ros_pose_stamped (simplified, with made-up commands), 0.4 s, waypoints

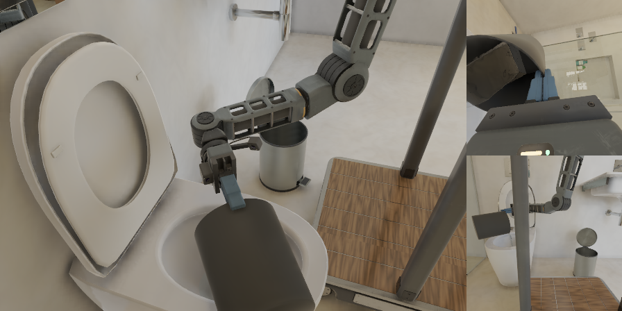R 498 473 617, -61 79 -10, -6 8 99, 6. Camera 322 895 1145, 29 -69 -66, -94 -34 -5
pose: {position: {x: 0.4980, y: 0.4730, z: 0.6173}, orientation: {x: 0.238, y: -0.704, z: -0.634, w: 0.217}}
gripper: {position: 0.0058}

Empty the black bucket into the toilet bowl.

pose: {position: {x: 0.5175, y: 0.4469, z: 0.6136}, orientation: {x: 0.217, y: -0.636, z: -0.701, w: 0.239}}
gripper: {position: 0.0007}
